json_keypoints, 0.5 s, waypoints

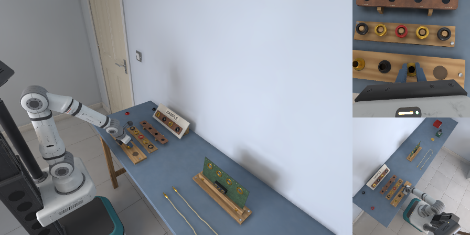R 442 -43 31, 41 9 -91, 18 -98 -2, 22. Base. Camera 80 -942 883, 53 64 -56, 78 -63 2
{"arm": {"points": [392.8, -54.2, 140.3, 438.4, -22.8, 31.8, 445.9, -63.7, 31.1]}, "base": [0.0, 0.0, 0.000]}

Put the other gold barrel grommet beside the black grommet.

{"arm": {"points": [392.9, -54.1, 124.0, 440.0, -33.3, 15.1, 443.6, -53.0, 14.8]}, "base": [-0.2, 0.0, 0.000]}
